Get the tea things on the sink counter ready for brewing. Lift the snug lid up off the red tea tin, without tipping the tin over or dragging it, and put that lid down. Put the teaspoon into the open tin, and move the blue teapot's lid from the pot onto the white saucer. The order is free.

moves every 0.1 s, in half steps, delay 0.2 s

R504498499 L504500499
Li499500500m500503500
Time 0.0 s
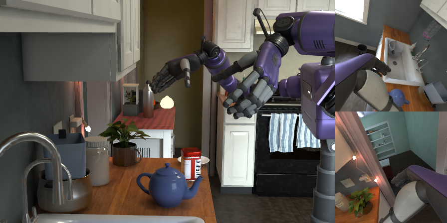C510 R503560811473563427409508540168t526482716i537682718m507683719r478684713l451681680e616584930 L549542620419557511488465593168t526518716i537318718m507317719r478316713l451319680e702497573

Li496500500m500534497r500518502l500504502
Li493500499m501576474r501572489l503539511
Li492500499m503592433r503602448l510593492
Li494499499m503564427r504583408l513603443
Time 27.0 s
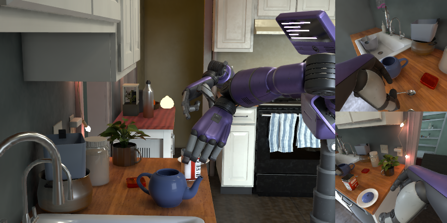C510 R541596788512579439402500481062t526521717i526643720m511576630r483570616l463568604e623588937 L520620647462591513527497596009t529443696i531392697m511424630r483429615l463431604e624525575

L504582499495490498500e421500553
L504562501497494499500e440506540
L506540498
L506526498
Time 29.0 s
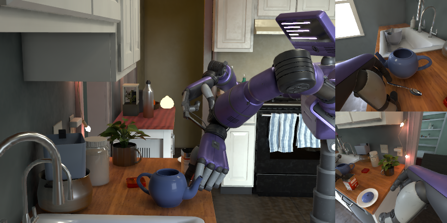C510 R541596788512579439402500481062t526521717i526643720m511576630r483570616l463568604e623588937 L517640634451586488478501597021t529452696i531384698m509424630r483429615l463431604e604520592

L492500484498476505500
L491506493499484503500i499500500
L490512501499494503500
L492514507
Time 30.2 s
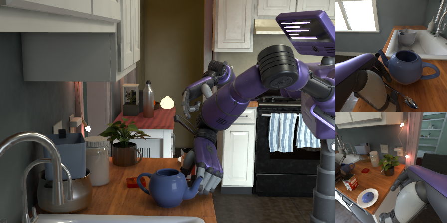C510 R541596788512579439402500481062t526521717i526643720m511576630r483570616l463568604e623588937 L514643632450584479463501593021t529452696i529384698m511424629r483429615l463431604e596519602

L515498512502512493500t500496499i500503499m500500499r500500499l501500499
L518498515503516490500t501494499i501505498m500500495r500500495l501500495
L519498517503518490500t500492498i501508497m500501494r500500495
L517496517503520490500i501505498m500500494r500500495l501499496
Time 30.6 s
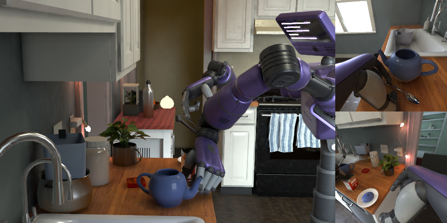C510 R541596788512579439402500481062t526521717i526643720m511576630r483570616l463568604e623588937 L516644635452586484471501596016t529448695i529387697m511424627r483429614l463431602e598518600

L517496517504522488500t500495499i500505499m500500494r500499495l501499496e504504494
L514496516504524486500t500505502i499497502m500499507r500500505l500501505e506506492
L512498515503524484500t500503501i500499501m500500507r500500505l500501505
L509498514502524487500t500500501i500500502m500499508r500500506l500501506
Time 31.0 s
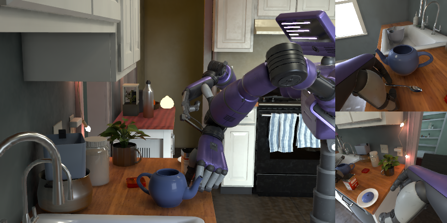C510 R541596788512579439402500481062t526521717i526643720m511576630r483570616l463568604e623588937 L519644640458591494487501599008t529443694i530392696m511425622r483430609l463431599e603517595

L508498512501518491500i500501501m500499502r500500501l500500501
L508498506502512493500t500494499i500504499m500500496r500499497l500499497
Lt501492498i501507498m500501494r500500495l501499495
L502500499m500500494r500500495l502499496
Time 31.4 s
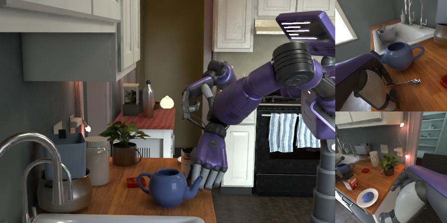C510 R541596788512579439402500481062t526521717i526643720m511576630r483570616l463568604e623588937 L521644643465594500502500600008t530442695i530393697m511424628r483429614l463432603e606516592

Lt500496499m500500494r499500495l501499496
Lt499507502i499495503m499500504r499500504l500501503
Lm499500504r499499506l500502505
L503492497i499495502m500500504
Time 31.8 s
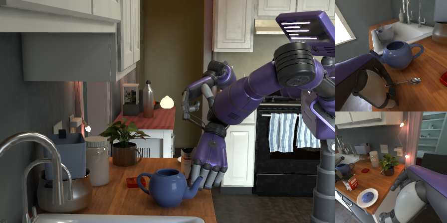C510 R541596788512579439402500481062t526521717i526643720m511576630r483570616l463568604e623588937 L521644643466594501502500600003t530440694i531396696m511425624r482430611l463431600e607516592

L504490492t500503501i499495502m500500504r500500503l500500503
L505494483500504500500m500500504
L505498477500506500500i499498500m500499504
L505504483
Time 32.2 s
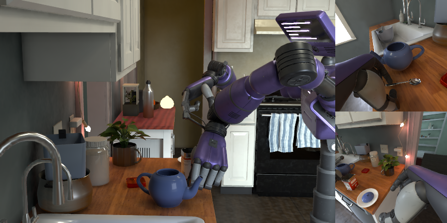C510 R541596788512579439402500481062t526521717i526643720m511576630r483570616l463568604e623588937 L522643641466594501504500600011t529445696i530390699m511425629r482429616l462432604e609516590

L504508492i500501499
L504506499498500501500
hold
hold
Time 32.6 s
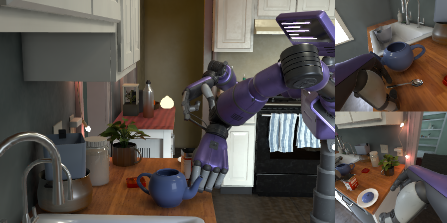C510 R541596788512579439402500481062t526521717i526643720m511576630r483570616l463568604e623588937 L522644640466594502505500600011t529445696i530390698m511424630r482429616l462432605e611517588

L502500493
L500500489500498500500t500496500i500504501
L502500489
Li500504501
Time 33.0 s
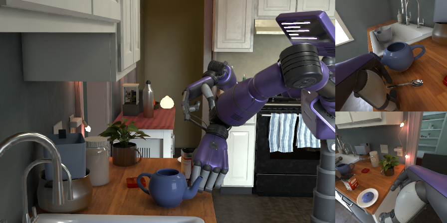C510 R541596788512579439402500481062t526521717i526643720m511576630r483570616l463568604e623588937 L522644638466594501505500600008t530443696i530393698m511424630r482429616l462432605e611517588

Lt499497500i500505500
L502500499t500498500
Lt500497500i501505500
Lt500497500i500505500
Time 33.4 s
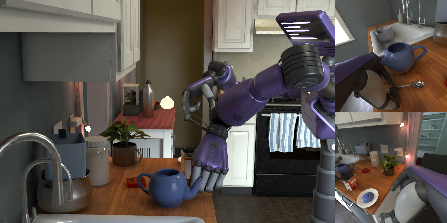C510 R541596788512579439402500481062t526521717i526643720m511576630r483570616l463568604e623588937 L522644638466594501505500600002t529439696i531398698m511424630r482429616l462432605e611518587

Lt500497500
Lt500497500i500505500
Lt500496500i501505500
Lt500496500i501505500
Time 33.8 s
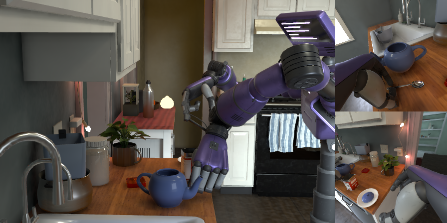C510 R541596788512579439402500481062t526521717i526643720m511576630r483570616l463568604e623588937 L521644638466594501505500600000t530436696i531403698m511424630r482429616l462432605e611518587

Lt500496500i501504500
Lt500496500i500503500
Lt500501500i499500500
Lt500499499i500502499m500500498r500500498l501500498
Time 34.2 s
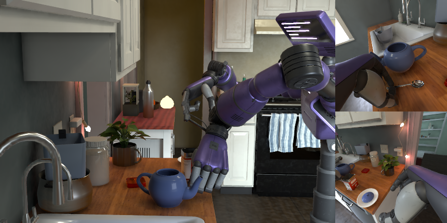C510 R541596788512579439402500481062t526521717i526643720m511576630r483570616l463568604e623588937 L522644638466594501505500600000t530432696i532407698m511424630r482429616l462432605e611518587

Lt500498498i501503498m500501494r500500495l501499495
Lr500500495
L502492499t500497499i500503499m500500494r500500495l501499496
L502482499i500504499m500500494r500499495l501499496e483502512
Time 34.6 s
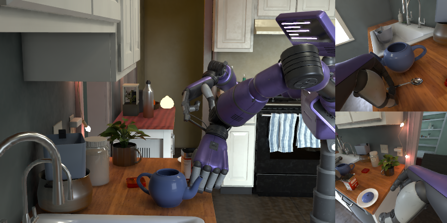C510 R541596788512579439402500481062t526521717i526643720m511576630r483570616l463568604e623588937 L522644638466594501505500600000t530432695i533407698m511424624r483430611l463431600e611518587

L502472499t500498499i500502499m500500494r500499495l501499496
L504468499t500498499m500499496r500499496l500499496
L502472499m500499497r500498497
L502478499
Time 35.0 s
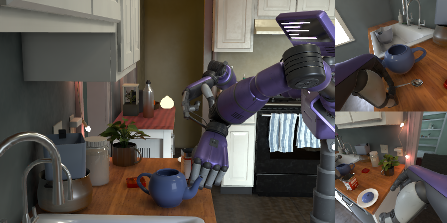C510 R541596788512579439402500481062t526521717i526643720m511576630r483570616l463568604e623588937 L522639638466594501505500600000t529432695i532408698m512424618r483429606l463430595e613517586

L504486499
L504494499
hold
hold
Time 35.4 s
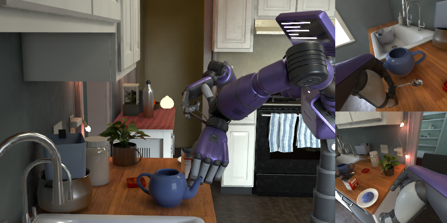C510 R541596788512579439402500481062t526521717i526643720m511576630r483570616l463568604e623588937 L522637638466594501505500600000t529432695i532408698m512423616r483427604l462429594e614516586

L502492499497502499500
L502482499493506498500
L501468502488514496500
L499458504484520491500t500497499i500503498r499499499l501499499
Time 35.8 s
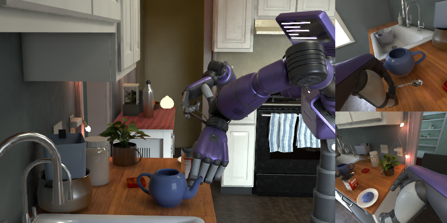C510 R541596788512579439402500481062t526521717i526643720m511576630r483570616l463568604e623588937 L521635638467594499508503600000t529432695i532408698m512423616r483427604l462429594e614515586

L499450504479522488500t500496499i500504498m500499498r499499497l500499498
L498446507477524489500m500499496r499499496l500499497e475464543
L497446510477524489500t501495499i501505498m500499496r500499496l500499497e476466545
L495448510477524489500t501495498i501506497m500499496r500498497e476462547
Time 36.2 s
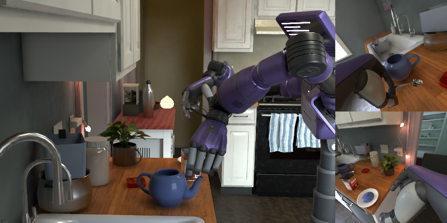C510 R541596788512579439402500481062t526521717i526643720m511576630r483570616l463568604e623588937 L521626639473596492524515596000t529432695i532407698m512422614r482426601l462428592e615507590

L494448513477526489500r500498498e477462549
L493448517475526490500t501494498l501499499e475462549
L494452519475524490500
L491454522478524491500
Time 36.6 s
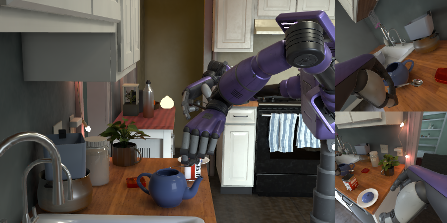C510 R541596788512579439402500481062t526521717i526643720m511576630r483570616l463568604e623588937 L520615641479596480544528585000t529432696i532408698m512421610r482425599l461427590e615498597

L488456526478526491500
L489456527477526489500e473488537
L487460530479526488500e467506527
L484464533480526490500e466504529
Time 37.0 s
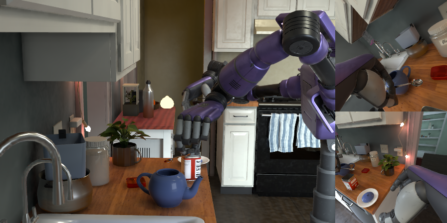C510 R541596788512579439402500481062t526521717i526643720m511576630r483570616l463568604e623588937 L518605645482592466562537569000t529432696i532407698m512421610r482425599l462426589e614491604

L484466538480526490500e466504531
L487464541480526490500e467510527
L491464539480528490500e471504527
L494466538480528490500e473504525
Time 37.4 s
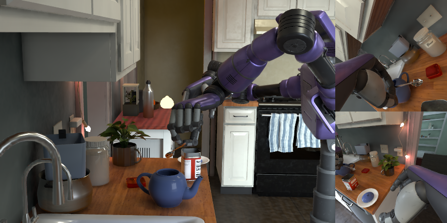C510 R541596788512579439402500481062t526521717i526643720m511576630r483570616l463568604e623588937 L514598652483587454577541550000t529432696i532408698m512421610r482425599l462426589e610491608

L500466540480528490500e473512518
L502468542480526490500e477506519
L504468541480526490500e479506518
L508466542480528490500e481512511
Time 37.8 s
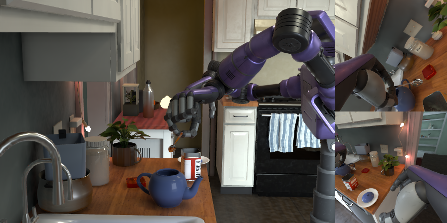C510 R541596788512579439402500481062t526521717i526643720m511576630r483570616l463568604e623588937 L512589661480579442589539523000t529432696i532408698m512421610r482425599l462426589e608489612

L514466540480528490500e485506512
L516468539481526490500e486506509
L519468540481526490500e483512506
L520470539479526488500e486504509
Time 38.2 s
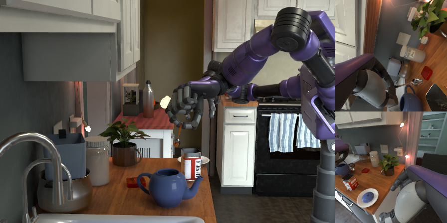C510 R541596788512579439402500481062t526521717i526643720m511576630r483570616l463568604e623588937 L514583668475571434594534501000t529432696i532408698m512421610r482425599l462426589e608488613

L522474537479526488500e492494513
L523478534481526488500e491504505
L520486533481526488500e482520496
L518496527481526488500e482518498
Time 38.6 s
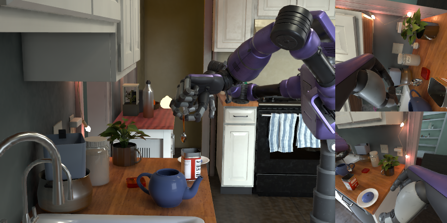C510 R541596788512579439402500481062t526521717i526643720m511576630r483570616l463568604e623588937 L518576677466561428594523475000t529432696i532408698m512421610r482425599l462426589e609487613

L516506522479526488500e486512503
L515512518479526488500e483524493
L514520514481524488500e473542484
L508528506485520488500e476540485
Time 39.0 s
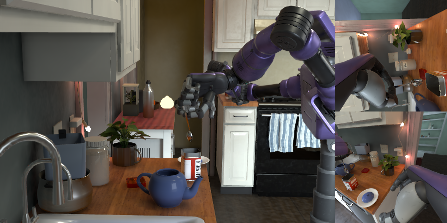C510 R541596788512579439402500481062t526521717i526643720m511576630r483570616l463568604e623588937 L520577682458552426589510457000t529432696i532408698m512421610r482425599l462426589e609489612

L504528501491514493500e480528492
L504518501494510496500
L506506500
hold
